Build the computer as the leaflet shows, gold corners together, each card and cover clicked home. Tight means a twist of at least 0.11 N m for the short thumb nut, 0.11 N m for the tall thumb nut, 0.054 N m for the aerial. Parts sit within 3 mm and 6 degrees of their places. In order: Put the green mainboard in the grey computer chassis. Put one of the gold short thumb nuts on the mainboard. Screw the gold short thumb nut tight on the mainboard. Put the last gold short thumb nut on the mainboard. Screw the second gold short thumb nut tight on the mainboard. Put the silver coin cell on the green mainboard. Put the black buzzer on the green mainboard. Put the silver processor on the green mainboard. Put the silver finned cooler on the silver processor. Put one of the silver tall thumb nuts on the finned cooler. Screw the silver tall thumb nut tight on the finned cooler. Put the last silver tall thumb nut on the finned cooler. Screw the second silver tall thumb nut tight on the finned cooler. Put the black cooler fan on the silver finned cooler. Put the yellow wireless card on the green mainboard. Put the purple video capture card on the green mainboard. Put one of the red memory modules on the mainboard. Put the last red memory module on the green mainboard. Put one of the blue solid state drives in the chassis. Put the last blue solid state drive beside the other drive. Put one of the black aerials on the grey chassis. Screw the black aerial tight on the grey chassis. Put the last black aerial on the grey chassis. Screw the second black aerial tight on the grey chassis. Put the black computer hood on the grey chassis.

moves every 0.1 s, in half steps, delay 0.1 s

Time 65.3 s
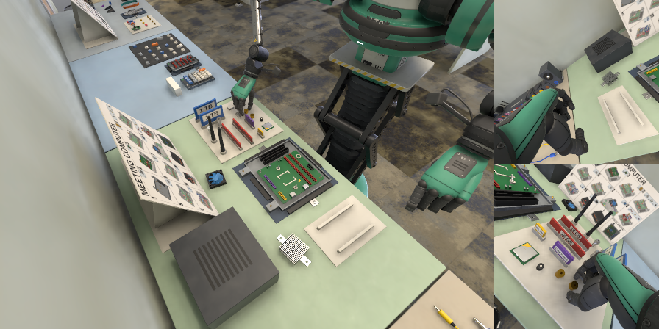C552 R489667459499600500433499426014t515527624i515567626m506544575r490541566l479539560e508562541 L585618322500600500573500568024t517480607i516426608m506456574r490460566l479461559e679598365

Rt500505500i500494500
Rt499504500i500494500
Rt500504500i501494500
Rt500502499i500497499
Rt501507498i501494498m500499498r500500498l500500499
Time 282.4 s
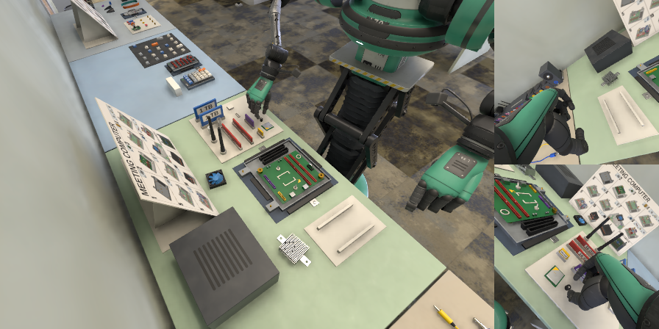C552 R505661446499600499434499425011t515528624i515565625m506544574r490540566l478540559e526589548 L585618322500600500573500568024t517480607i516426608m506456574r490460566l479461559e679598365

hold
hold
hold
R500484500
R500474500
R500486500502500499500
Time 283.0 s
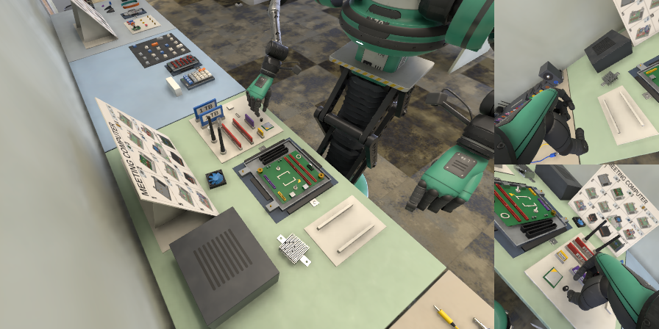C552 R505658446499600499434499425011t515528624i515565625m506544574r490540566l478540559e525588548 L585618322500600500573500568024t517480607i516426608m506456574r490460566l479461559e679598365

R498508501
R498522501
R500526500
R500518500
hold
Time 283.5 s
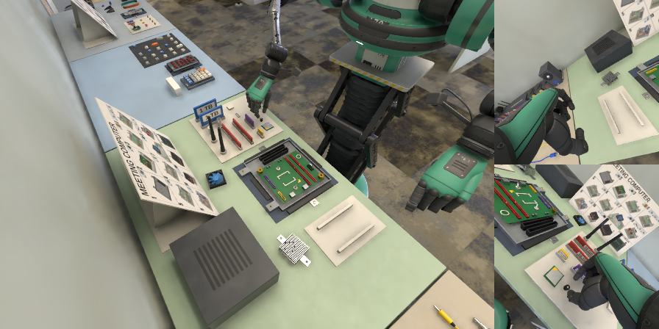C552 R505661446500600500434500425011t515528624i515565625m506544574r490540566l478540559e526589548 L585618322500600500573500568024t517480607i516426608m506456574r490460566l479461559e679598365

hold
R500500500
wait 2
R500502500
R500506500
R500508500497500499500
R500510500
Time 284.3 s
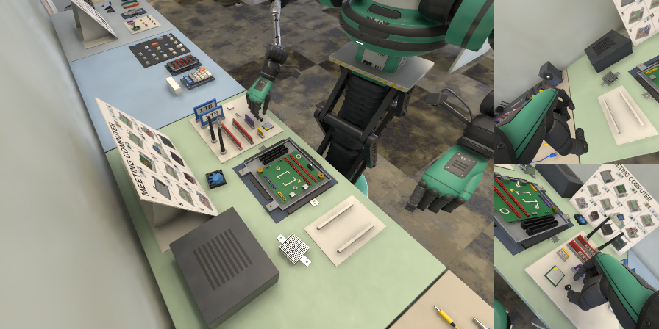C552 R505662446500600500434500425011t515528624i515565625m506544574r490540566l478540559e526590547 L585618322500600500573500568024t517480607i516426608m506456574r490460566l479461559e679598365

R500510500
R501510497
R502510499
R500510500
R498510501
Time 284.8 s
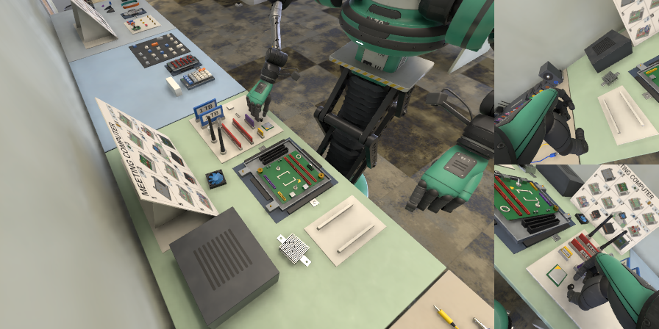C552 R505665446500600499434499425011t515528624i515565625m506544574r490540566l478540559e528592547 L585618322500600500573500568024t517480607i516426608m506456574r490460566l479461559e679598365

R500510500
R500510500
R500510500
R500510500
R500510500
